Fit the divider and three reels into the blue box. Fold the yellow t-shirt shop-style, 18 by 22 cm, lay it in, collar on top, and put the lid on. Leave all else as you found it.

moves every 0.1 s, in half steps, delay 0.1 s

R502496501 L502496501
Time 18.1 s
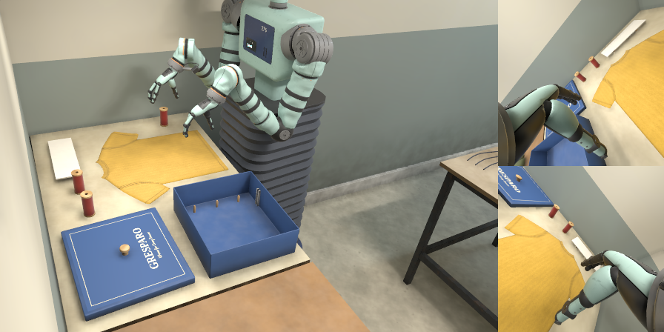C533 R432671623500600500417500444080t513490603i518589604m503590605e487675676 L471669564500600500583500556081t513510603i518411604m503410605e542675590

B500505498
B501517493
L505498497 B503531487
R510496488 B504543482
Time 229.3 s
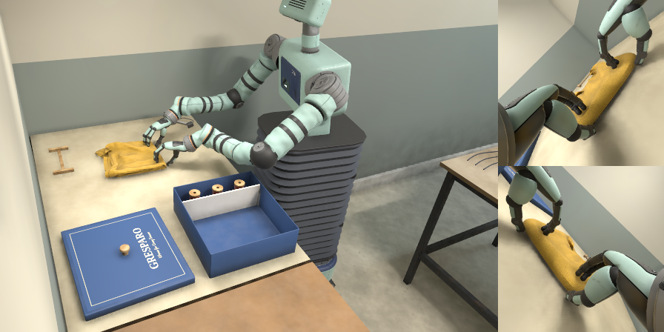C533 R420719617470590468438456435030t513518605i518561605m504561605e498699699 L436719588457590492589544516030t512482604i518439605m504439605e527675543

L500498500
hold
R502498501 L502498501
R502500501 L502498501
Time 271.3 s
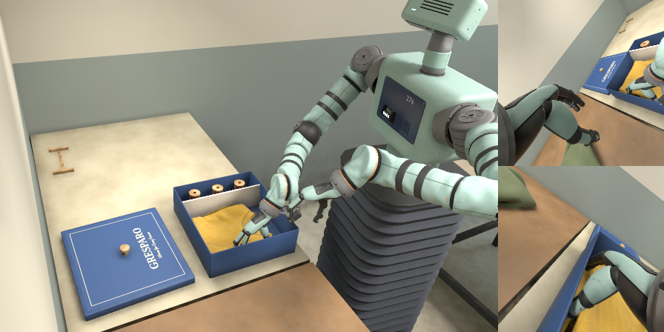C533 R522714474507598479409497458080t512490603i518589604m503590605e561664565 L547657446486599498598514514049t512491605i518430605m503430605e631602401

R501508504
R501508503
R501508503
R501508504
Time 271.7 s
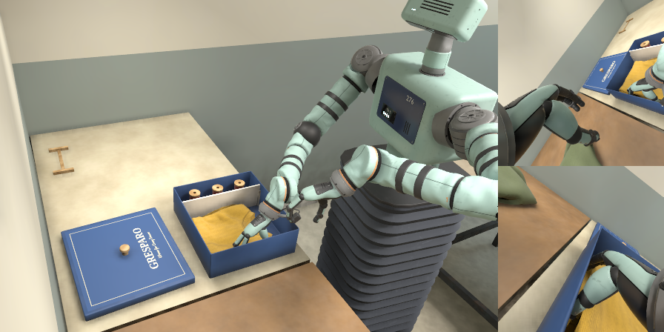C533 R522717474507597479409497458080t512490603i518589604m503590605e562665564 L547657446486599498598514514049t512491605i518430605m503430605e631602401

R501508504
R501506504
R501504504
R499504504
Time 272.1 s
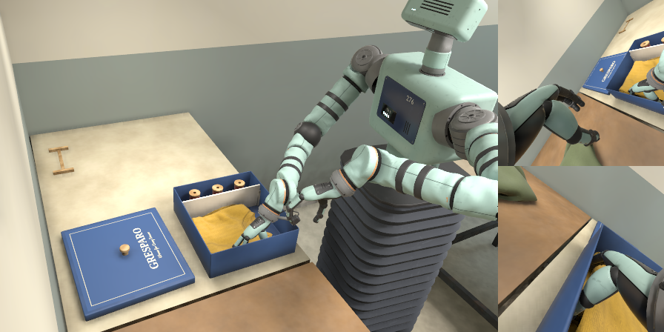C533 R522719474507598479410497458080t512490603i518589604m503590605e562665564 L547657446486599498598514514049t512491605i518430605m503430605e631602401

R499502504
R501500503
hold
hold
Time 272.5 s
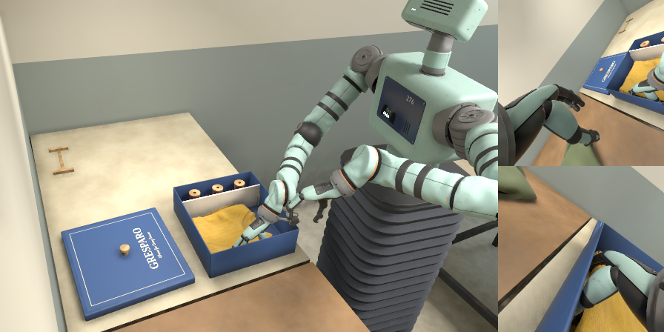C533 R522720475507598479410497458080t512490603i518589604m503590605e562665564 L547657446486599498598514514049t512491605i518430605m503430605e631602401

hold
hold
R499498504502498501500e491494501
R498498506504494501500e489490503
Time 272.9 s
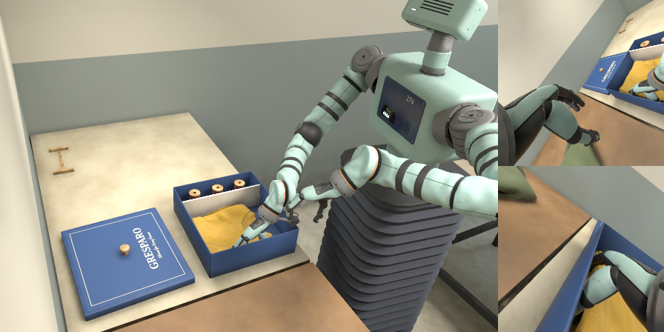C533 R522720475507598479410497457080t512490603i518589604m503590605e562665564 L547657446486599498598514514049t512491605i518430605m503430605e631602401

R498496508504492501500
R497496510506492502500
R498498508506494502500
R498496508503494503500
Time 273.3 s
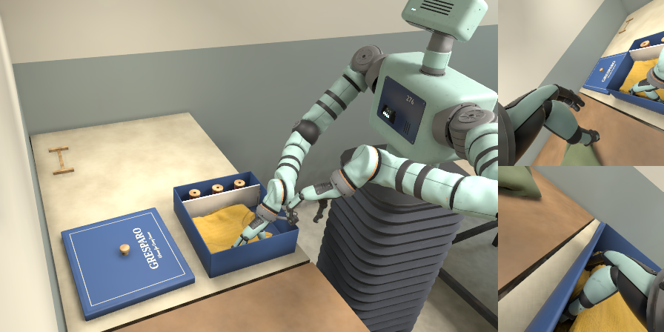C533 R521720476507598483412498452080t513490603i518589604m504590605e560664565 L547657446486599498598514514049t512491605i518430605m503430605e631602401

R500496508503492503500
R500498506506492502500
R498498508506492502500
R498496508505492504500
